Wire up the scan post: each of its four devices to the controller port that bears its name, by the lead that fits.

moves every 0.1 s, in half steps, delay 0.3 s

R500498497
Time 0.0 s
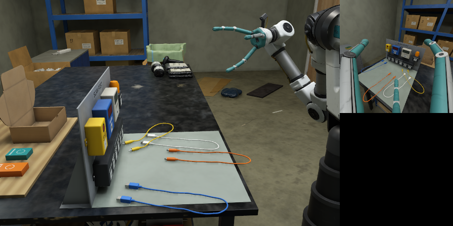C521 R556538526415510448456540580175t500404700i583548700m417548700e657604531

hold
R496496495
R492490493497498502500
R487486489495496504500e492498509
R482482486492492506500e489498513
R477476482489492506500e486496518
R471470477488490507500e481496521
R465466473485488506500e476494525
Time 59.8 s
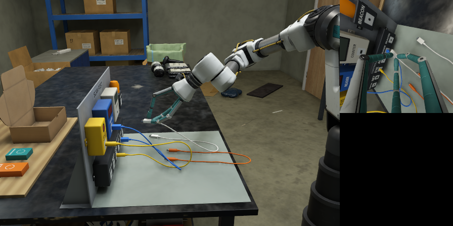C521 R483600505430571510570571490010t500482699i507505700m493504700e584555573

R508468372500492500500
R507486368501492502500
R506494366501492502500
R503504366500492500500
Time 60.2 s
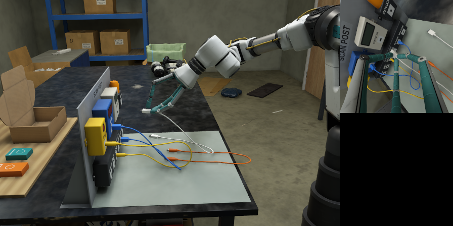C521 R484587488430571506571571494010t500482699i507505700m493504700e572552567

R500518368500492500500
R493540379500492500500
R484566395500492500500
R473590420500492500500
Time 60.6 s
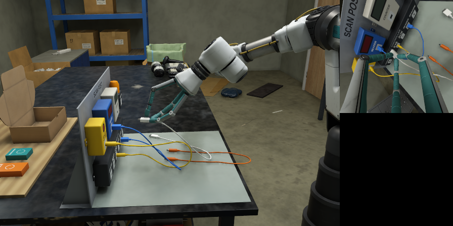C521 R484587465429571503571571497010t500482699i507505700m493504700e558556550

R464606442500492500500
R458608459
R453600470
R452578478
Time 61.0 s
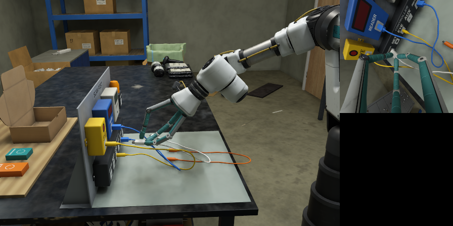C521 R480599447430571500571570501010t500482699i507505700m493504700e551562535

R458554486
R472528493
R488510497
hold
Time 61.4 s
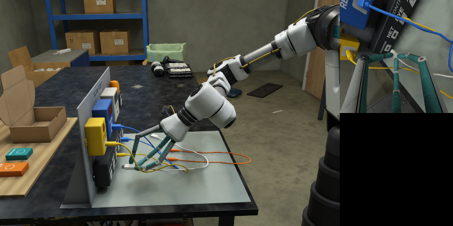C521 R472616442430571499571570502010t500482699i507505700m493504700e552568530

hold
R489494496501494494500
R478490494500490490500
R475490493500492490500
R484496495
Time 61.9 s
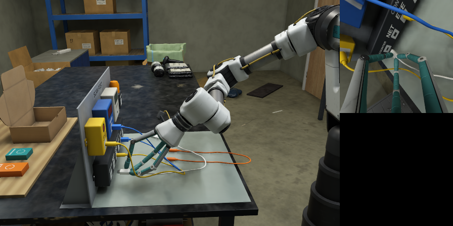C521 R469618442429571498571571502010t500482699i507505700m493504700e552569528

R491500494
R492500496
R492500496
R492498499
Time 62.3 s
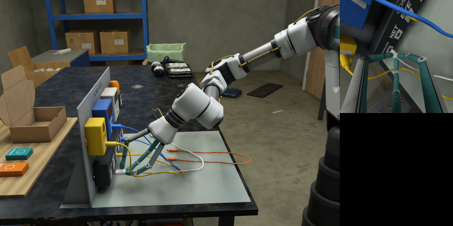C521 R466618441433575495574567505010t500482699i507505700m493504700e550566528

hold
hold
hold
R494496499
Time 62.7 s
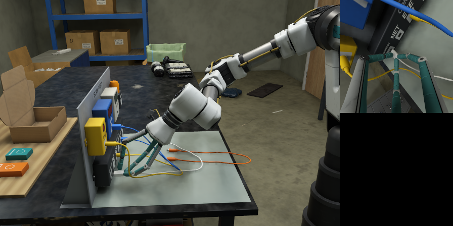C521 R464618441434575495575567505011t500482699i507506700m493505700e549565527

R492496499498500501500
R487494499
R486494501
R486494501
